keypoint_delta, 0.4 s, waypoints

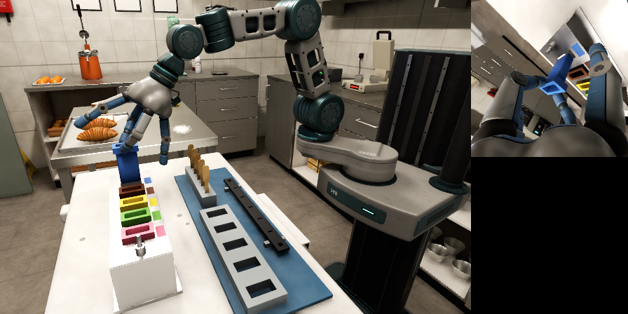R -251 235 598, -54 81 -23, 38 0 -92, 26, tips 0 -22 157, 100 0 155, 0 23 157, -98 0 156. Base. Camera 1297, 0 41 91, 100 0 0

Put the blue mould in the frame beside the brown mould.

R496535500510501486499501514t500509496i500500500m500485493r500500500 B500500500
